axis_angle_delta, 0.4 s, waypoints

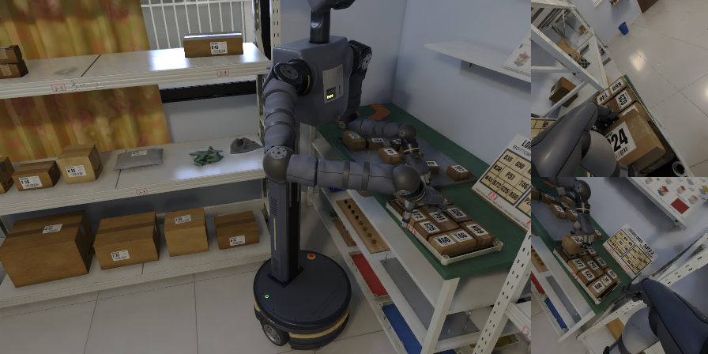R 559 -195 295, 3 13 -99, 23 96 14, 96, tips 15 -12 123, 21 106 124, 4 106 125, -13 107 122, -28 104 102. L 399 191 135, 0 0 -100, -86 52 1, 68, tips 16 -3 125, 21 -86 125, 4 -87 125, -12 -86 122, -28 -85 109. Base. Camera 807 -1077 940, -60 61 -52, 73 68 -4

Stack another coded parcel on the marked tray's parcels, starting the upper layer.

right position: -0.1 0.0 0.0; thumb: 0.0 0.0 0.0; index: 0.0 0.0 0.0; ring: 0.0 0.0 0.0; little: 0.0 0.0 0.0
left position: 0.0 0.0 -0.7; rotation: -0.01 -0.53 -0.85 1.1; gripper: 5.4; thumb: -0.1 -1.6 0.0; index: 0.1 0.8 0.0; middle: 0.0 0.4 0.0; ring: -0.1 0.1 0.0; little: 0.1 0.1 0.0
base: 0.0 0.0 0.0
